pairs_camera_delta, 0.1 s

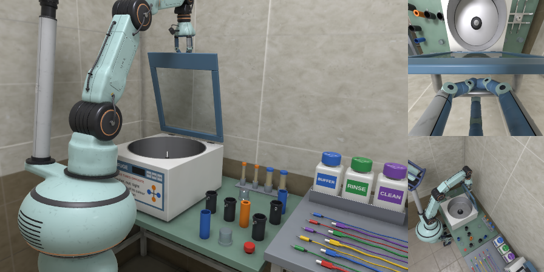R -82 -356 1318, 3 94 34, -46 -29 84, 0, tips 0 -4 146, 4 5 145, -7 4 146. Base. Camera 1296, 4 -97 -24

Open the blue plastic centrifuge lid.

position x=+23 y=-11 z=+33 rotation rx=+2.3 ry=+0.3 rz=-1.0 grip=+35 thumb thumb_x=+0 thumb_y=+25 thumb_z=-18 index index_x=-28 index_y=-18 index_z=-27 middle middle_x=+30 middle_y=-18 middle_z=-28
